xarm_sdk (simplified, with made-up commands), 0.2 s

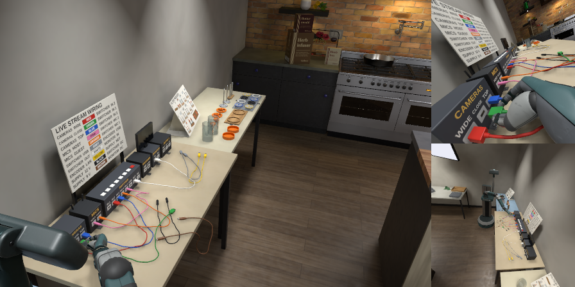R 515 701 902, -7 90 -43, 100 7 -2, 7, tips 15 30 124, 16 59 126, 7 45 62. Base. Camera -273 -294 2043, 79 38 -48, 45 -89 3
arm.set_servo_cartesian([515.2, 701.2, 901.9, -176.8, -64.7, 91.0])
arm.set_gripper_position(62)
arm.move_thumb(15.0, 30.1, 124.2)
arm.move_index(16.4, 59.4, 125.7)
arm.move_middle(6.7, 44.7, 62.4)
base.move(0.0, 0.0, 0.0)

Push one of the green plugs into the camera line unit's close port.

arm.set_servo_cartesian([513.6, 710.3, 900.6, -176.3, -64.7, 90.8])
arm.set_gripper_position(0)
arm.move_thumb(18.6, 58.0, 113.2)
arm.move_index(20.6, 31.6, 112.7)
arm.move_middle(6.7, 44.7, 62.3)
